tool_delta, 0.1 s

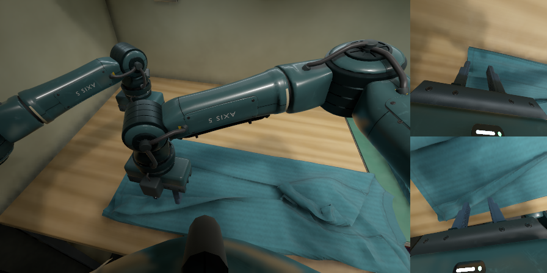R -84 409 216, 1 100 0, 97 -1 -24, 41. L -164 407 426, 1 100 0, 97 -1 -24, 38. Base. Head 0 46. Camera 1275, 0 72 70, 100 0 0

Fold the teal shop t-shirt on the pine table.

R500500500 L502503500500500501500 B500500501 E500501
